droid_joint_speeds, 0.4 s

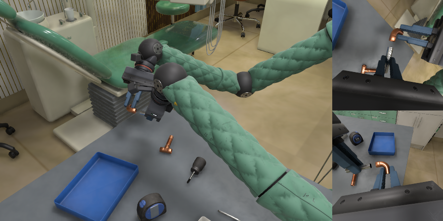R joints 38 26 -10 92 68 -78 132, 934 -265 115, 49 68 -55, 87 -46 20, 14. L joints 68 11 -62 84 65 -78 -143, 875 -201 112, 21 -47 -86, -48 -82 33, 14. Torso joints 614. Camera 968 490 663, -16 -77 -61, -98 22 -2

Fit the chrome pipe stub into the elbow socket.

[0.00, 0.00, 0.00, 0.00, 0.00, 0.00, 0.00, 1.00, 0.02, -0.03, 0.01, -0.08, 0.06, -0.03, -0.09, 1.00, 0.000]
